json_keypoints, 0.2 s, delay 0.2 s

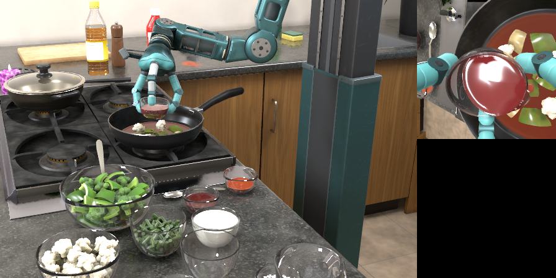R 487 5 128, 32 50 -81, -44 -68 -59, 65, tips 0 -40 152, 35 20 152, -36 21 152. Base. Camera 1029 1269 582, -45 -81 -37, -88 48 1
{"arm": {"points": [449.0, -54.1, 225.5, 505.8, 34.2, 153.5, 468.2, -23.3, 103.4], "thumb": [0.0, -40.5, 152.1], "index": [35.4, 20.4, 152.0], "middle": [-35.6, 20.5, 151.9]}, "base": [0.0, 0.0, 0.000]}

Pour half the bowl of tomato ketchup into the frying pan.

{"arm": {"points": [433.9, -76.2, 212.9, 496.2, 20.3, 163.5, 471.8, -17.1, 109.5], "thumb": [0.0, -26.7, 148.9], "index": [17.4, 10.5, 147.0], "middle": [-18.6, 10.5, 146.9]}}
